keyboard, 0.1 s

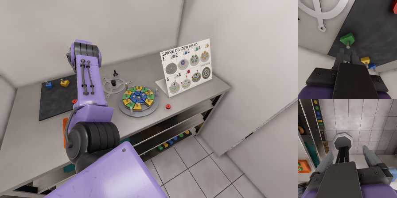R 371 244 -5, 0 100 0, 62 0 -79, 94. L -437 530 713, -26 94 22, -66 0 -75, 24. Base. Head 52 48. Camera 629, 0 74 67, 100 0 0

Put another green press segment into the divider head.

-
